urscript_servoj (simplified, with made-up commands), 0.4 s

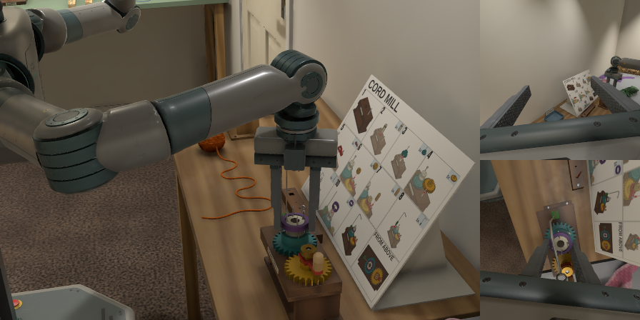R joints 112 68 -103 86 -82 98 -53, 579 -559 140, 0 1 -100, 94 -34 0, 46. L joints 73 53 -16 139 -102 67 45, 499 158 469, 68 -73 -7, -72 -68 12, 128. Torso joints 571. Base. Camera 320 -1430 727, 17 87 -46, 98 -20 -2
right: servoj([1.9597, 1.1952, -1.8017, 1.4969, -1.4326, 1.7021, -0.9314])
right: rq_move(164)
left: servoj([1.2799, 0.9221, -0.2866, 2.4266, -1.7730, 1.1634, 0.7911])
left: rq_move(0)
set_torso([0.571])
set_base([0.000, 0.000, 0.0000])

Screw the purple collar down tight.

right: servoj([1.9751, 1.2102, -1.8147, 1.5355, -1.4306, 1.6916, -0.0200])
right: rq_move(177)
set_base([0.000, 0.000, -0.0005])
